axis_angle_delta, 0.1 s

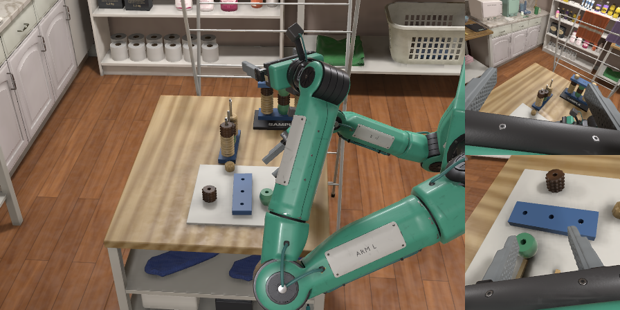R 593 -99 98, 61 55 -57, 67 -74 0, 62. L 523 105 536, 71 -67 -20, -68 -73 2, 110. Base. Camera 136 1229 1135, 32 -75 -58, -93 -38 -3

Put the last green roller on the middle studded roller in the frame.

right position: -1.9 2.4 -0.1; rotation: -0.20 0.05 0.98 2.6
left position: 0.0 0.0 0.0
base: 0.0 0.0 0.0
